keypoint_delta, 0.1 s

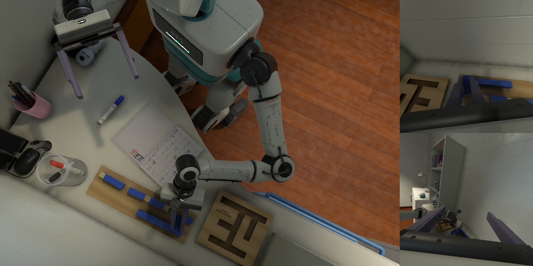R -213 671 251, 39 9 -92, -92 -7 -39, 128. L -63 1023 -117, -14 71 -69, -98 -1 20, 21. Base. Camera 1104, 1 98 19, 100 -1 0

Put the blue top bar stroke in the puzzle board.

R500500500 L511499490547501488507500503 B500500500
